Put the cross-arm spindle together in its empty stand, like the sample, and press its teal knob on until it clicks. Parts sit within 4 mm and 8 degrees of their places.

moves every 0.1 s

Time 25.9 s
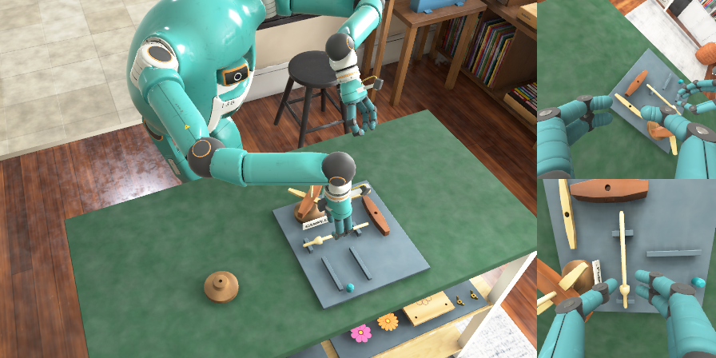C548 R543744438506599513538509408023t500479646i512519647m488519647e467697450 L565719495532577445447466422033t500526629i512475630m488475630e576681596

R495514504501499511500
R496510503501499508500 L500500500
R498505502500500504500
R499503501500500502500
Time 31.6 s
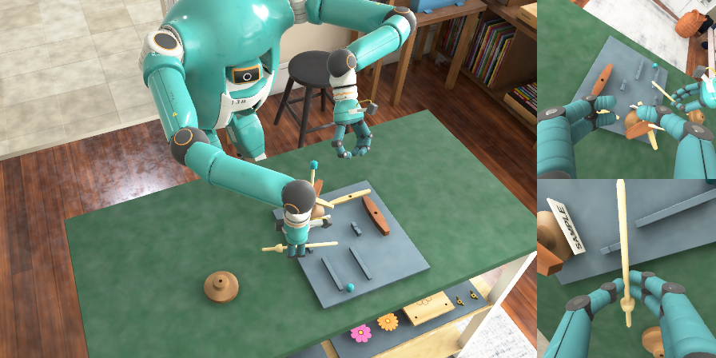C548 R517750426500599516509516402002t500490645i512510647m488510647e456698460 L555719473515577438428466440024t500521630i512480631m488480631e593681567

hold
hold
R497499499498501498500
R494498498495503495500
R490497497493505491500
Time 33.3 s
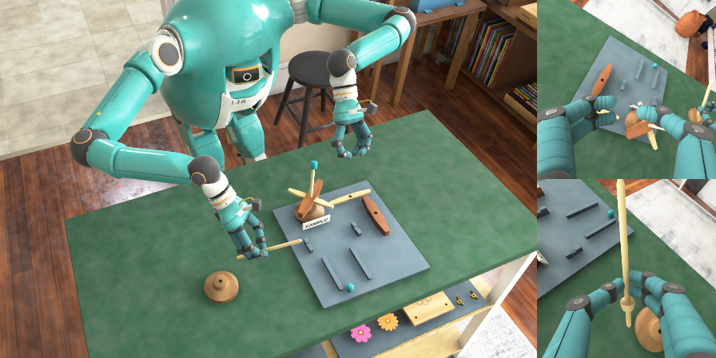C548 R496739416555574462464480409002t500490645i512510647m488510647e394701463 L555719473515577438427466440024t500521630i512480631m488480631e593681567

R481493490495507483500
R482494490495506483500e471502518
R482495491495506483500
R482496492495505483500
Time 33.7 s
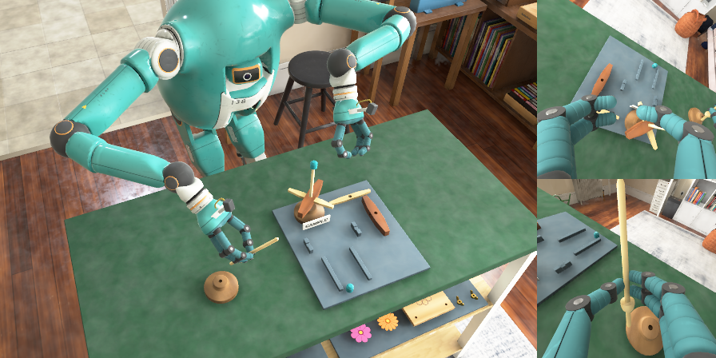C548 R489736412566558452452484414002t500490645i512510647m488510647e381701471 L555719473515577438427466440024t500521630i512480631m488480631e593681567

R482498493495504482500
R483500494495503482500
R483501495494502482500
R484502496494502482500
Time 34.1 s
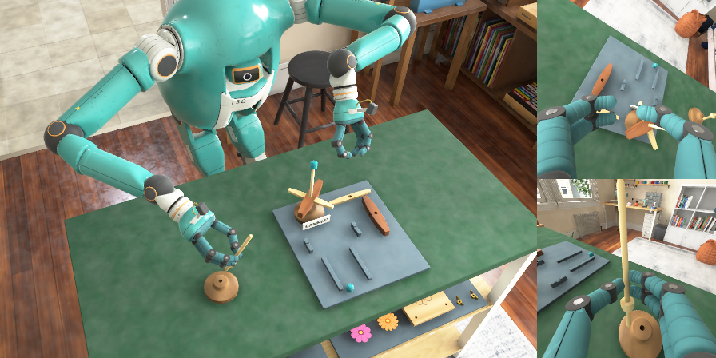C548 R481734409577531445444492417002t500490645i512510647m488510647e372711480 L555719473515577438428466440024t500521630i512480631m488480631e593681567

R484503496494501482500
R485503497494501483500
R487503498494500485500
R491502499496500489500
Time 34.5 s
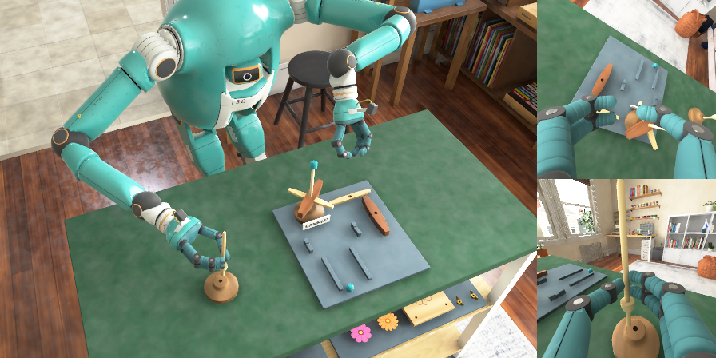C548 R474734407582506442442500418002t500490645i512510647m488510647e370723489 L555719473515577438428466440024t500521630i512480631m488480631e593681567

R495502499497500493500
R498501499498500496500
hold
R500500500500500499500
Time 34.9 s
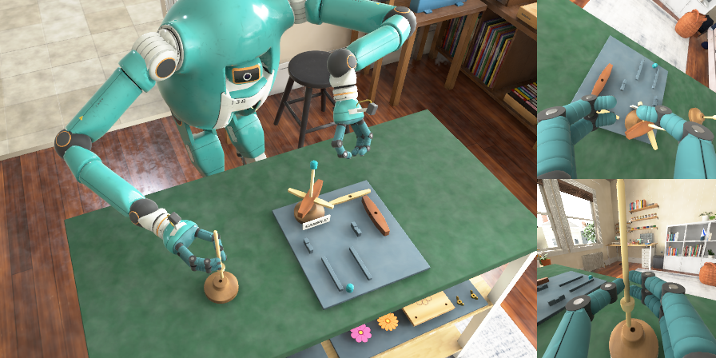C548 R472735407582499442442502418002t500490645i512510647m488510647e370726491 L555719473515577438428466440024t500521630i512480631m488480631e593681567

hold
hold
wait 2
R498500499
R497501498499500501500
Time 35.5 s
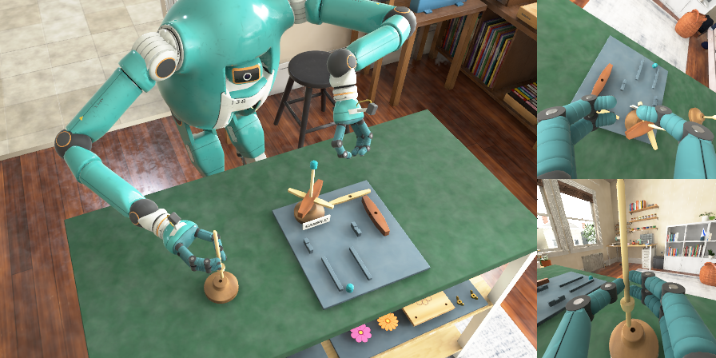C548 R472735407582498442442502418002t500490645i512510647m488510647e370726491 L555719473515577438428466440024t500521630i512480631m488480631e593681567

R497503498
R499504498
R500505499
R500505500
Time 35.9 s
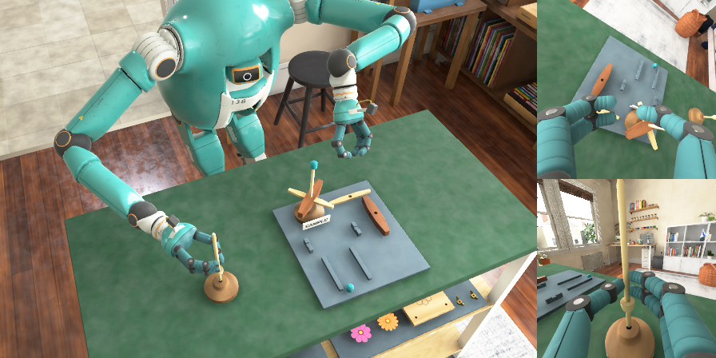C548 R471736406582498442442501418002t500490645i512510647m488510647e370726491 L555719473515577438428466440024t500521630i512480631m488480631e593681567

R500506501
R500506500
R500508500
R500511500
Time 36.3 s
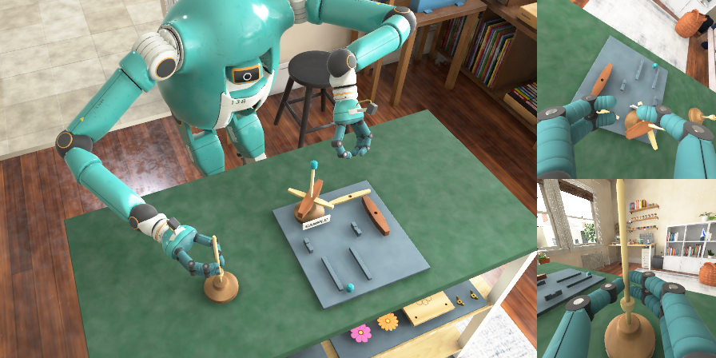C548 R471739406582498442442501418002t500490645i512509647m488510647e371727491 L555719473515577438428466440024t500521630i512480631m488480631e593681567

R500511500
R500509500
R500506500
R500504500
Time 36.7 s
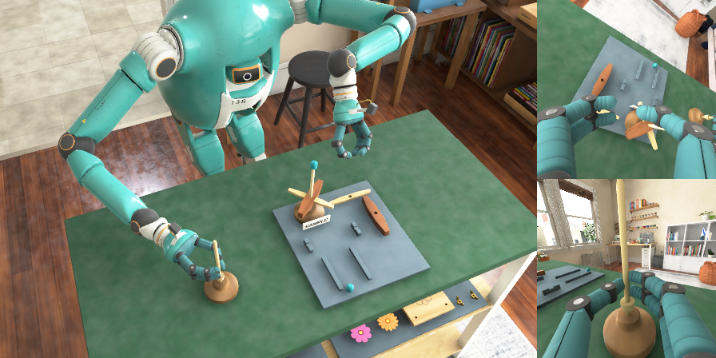C548 R471743406582498442442501418002t500490645i512509647m488510647e372728491 L555719473515577438428466440024t500521630i512480631m488480631e593681567

hold
hold
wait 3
Rt500505498i500495498m500495498 L504503503500497501500
Rt500499500i500499500m500499500 L509506506500494503500
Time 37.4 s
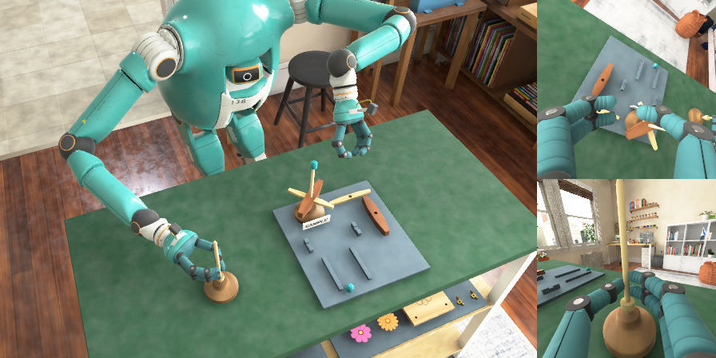C548 R471744406582498442442501418003t500490645i512510647m488510647e372729491 L555720473515577438429465439024t500521630i512480631m488480631e593681567

Rt500499500i500501500m500501500 L515509510499490505500
Rt500498500i500503500m500503500 L520511513499487507500
R499500501t500497500i500504500m500504500 L523513515498485507500
R498500501t500492500i500508500m500508500 L523514516498485507500
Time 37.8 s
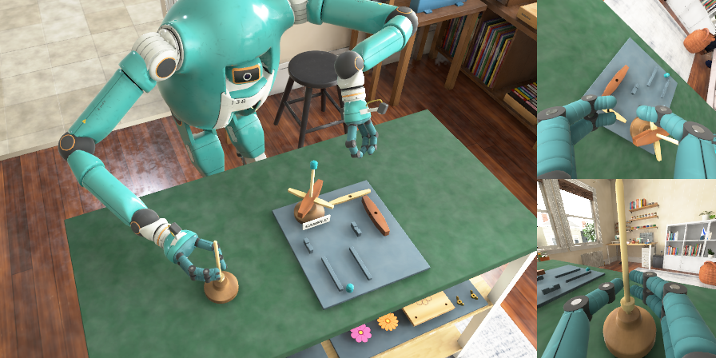C548 R471744406582498442442501418008t500487646i512512647m488512647e372729491 L564724479519578440445458428024t500521630i512480631m488480631e597685574

R493500505t500488500i500512500m500512500 L523514516498485507500
R487499510 L523513515498484507500
R484496514501501501500 L523514515498484507500
R486490516502501502500 L523514516498485507500
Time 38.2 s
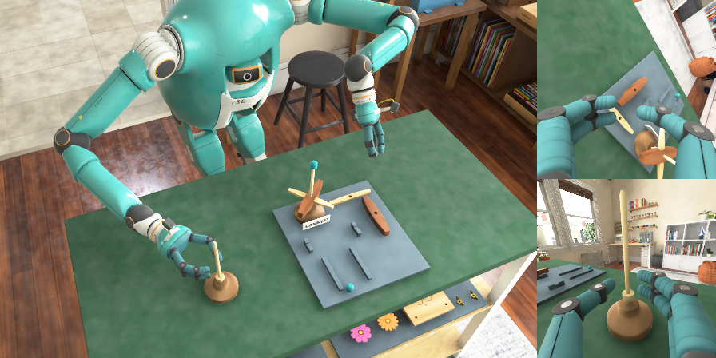C548 R466743410581499442442501419031t500475646i512523647m488523647e367727495 L574731486525578443468451419024t500521630i512480631m488480631e600689582

R495477520505502505500 L523514516497485507500
R506464523508504508500 L523514515497484507500
R517458524509505509500e505517508 L524514515497484507500e504504518
R524458522510505509500e517518492 L524514515497484507500
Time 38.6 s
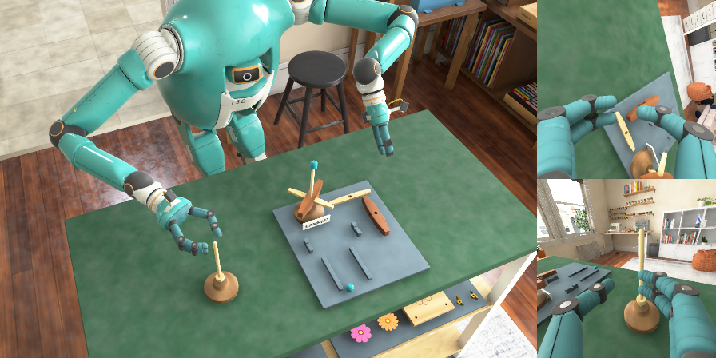C548 R468730420578514439438503422032t500475646i512524647m488524647e364729501 L584737493529579446494445417024t500521630i512480631m488480631e602692591

R530460519510504509500e524507472 L522513514497486506500
R535463517509503509500e529493456 L520512513497487505500
R539468516509503508500e536483447 L514510510497490504500
R541470515510504507500e543476445 L509505506498493502500
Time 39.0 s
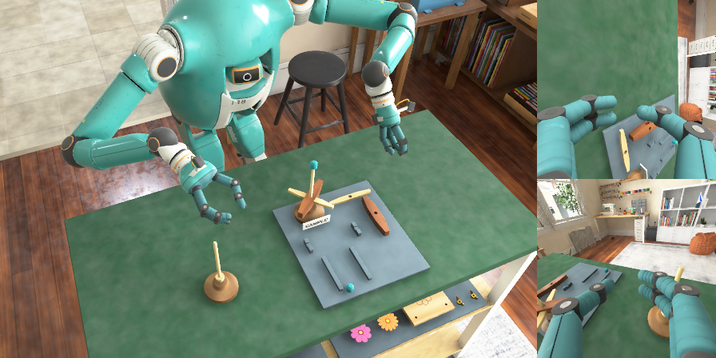C548 R483714428571532438433506426032t500475646i512524647m488524647e377727484 L593742499533579448515441420024t500521630i512480631m488480631e603694598

R544474513509503506500e551474448 L505502504
R547479513509502506500e559477454
R549484512509502505500 L500501500
R551486512508502504500
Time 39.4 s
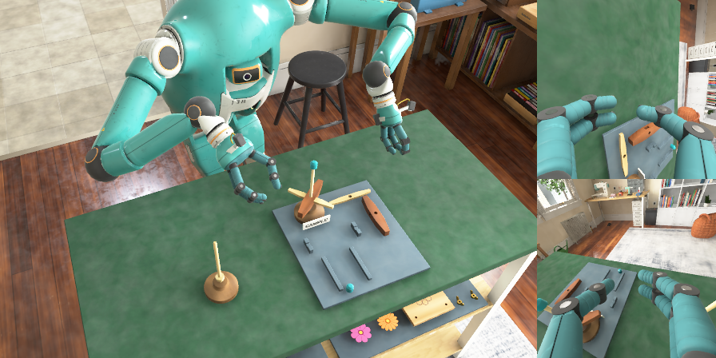C548 R504705434565547441429510430032t500475646i512524647m488524647e403718464 L594742499534579449517441421024t500521630i512480631m488480631e603694599

R552491513507502503500
R552495513507502503500
R552501513508503503500
R552506514508503502500
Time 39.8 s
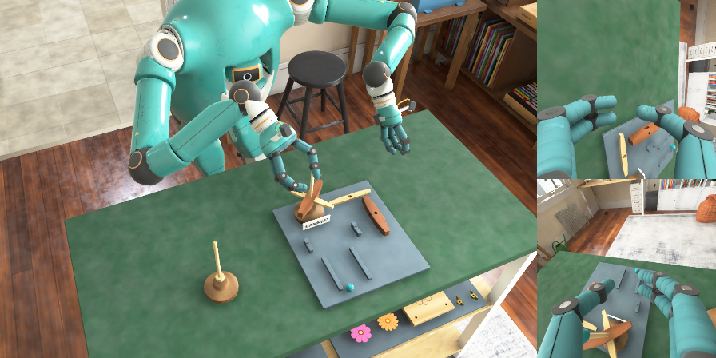C548 R526703440560557444426515435032t500475646i512524647m488524647e432713459 L594743499534579449517441421024t500521630i512480631m488480631e603694598

R550511515508504502500
R548516516508505502500e548491507
R545521517508505503500e541486507
R542525518509506504500e538485508
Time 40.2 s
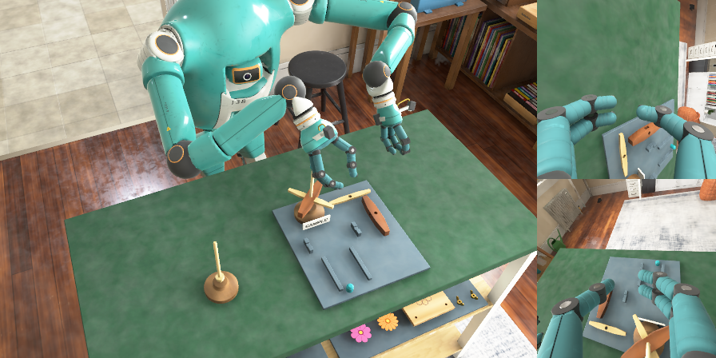C548 R548711447554567448420519442032t500475646i512524647m488524647e454709462 L594742499534579449517441421024t500521630i512480631m488480631e603694598

R538530520509507505500e537486510
R534533521509508506500e537492515
R528536523510508507500e536495518
R523538525511509509500e535495520
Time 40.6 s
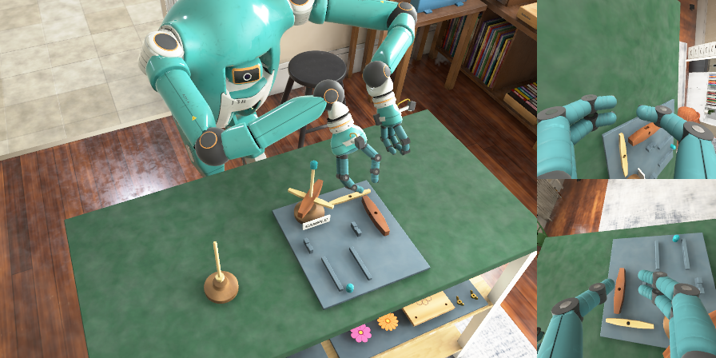C548 R563726457540579453412519455032t500475646i512524647m488524647e471704468 L594742499534579449517441421024t500521630i512480631m488480631e603694598

R517538525510510510500
R512536524510510511500
R508533523509510511500e527497523
R504528520508509510500e523494521
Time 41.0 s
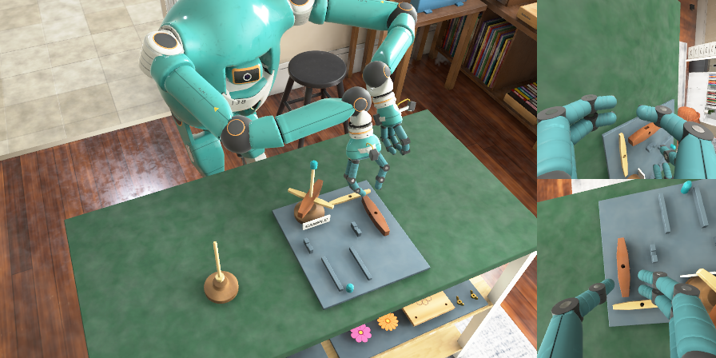C548 R568742468519590461404509472032t500475646i512524647m488524647e485704479 L594743499534579449517441421024t500521630i512480631m488480631e603694598

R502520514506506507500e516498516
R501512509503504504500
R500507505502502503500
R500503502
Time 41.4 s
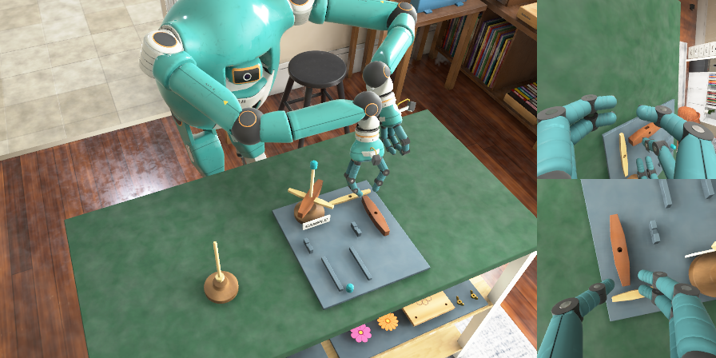C548 R568749473509594466402502479032t500475646i512524647m488524647e490703484 L594743499534579449517441421024t500521630i512480631m488480631e603694599

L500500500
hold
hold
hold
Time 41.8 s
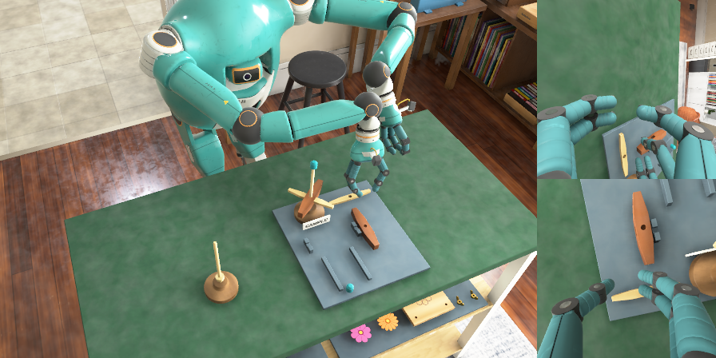C548 R568749473509594467402502479032t500475646i512524647m488524647e490703484 L594743499534579449517441421024t500521630i512480631m488480631e603694599

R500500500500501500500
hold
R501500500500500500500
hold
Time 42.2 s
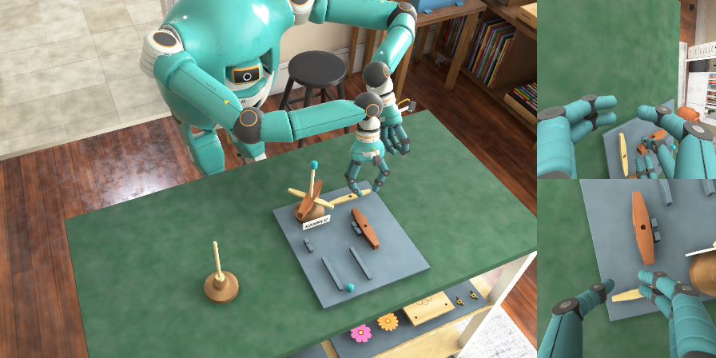C548 R569749473509594467402502480032t500475646i512524647m488524647e490703485 L594743499534579449517441421024t500521630i512480631m488480631e603694599

R500499500 L500499500
R500490500e499483499 L500491500499500500500e497505502
R500479499499500499500e497463501 L500479499e493505504
R501470499498500499500e496452506 L500471500499500499500e489498504
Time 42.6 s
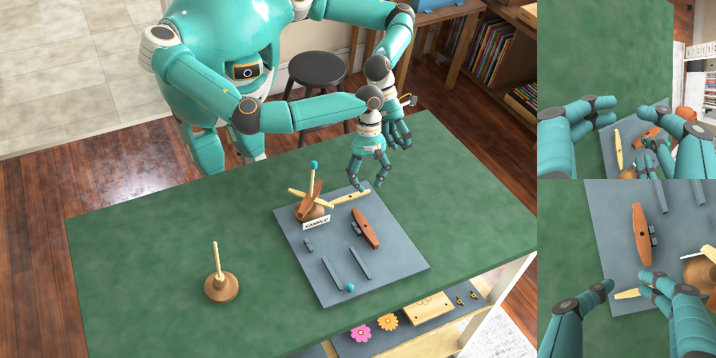C548 R569742473510593465402502480032t500475646i512524647m488524647e489695485 L594735499534578447517440422024t500521630i512480631m488480631e602695599

R499472499e497454511 L500472500499500499500e488495503
R499479500e498461515 L500479500e487496503
R500488500e499468521 L500489501501500501500e486496503
R499502501502500501500e501481521 L500502501502500501500e487502502
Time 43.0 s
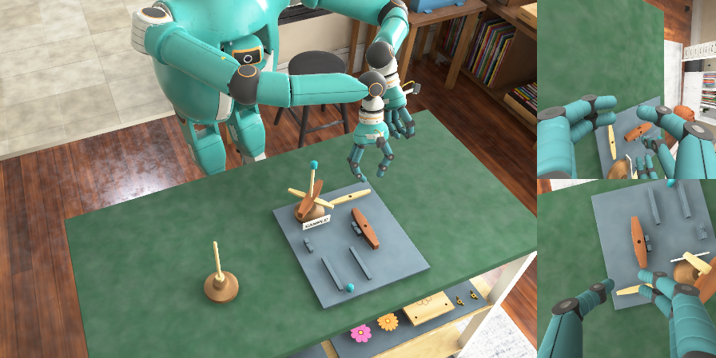C548 R569733473509593465402502480032t500475646i512524647m488524647e489677491 L594727499534578448517440422024t500521630i512480631m488480631e596693601

R499509501e501494511 L500508500e492507500
L499508500
L500500500500500500500
R501495499500500500500
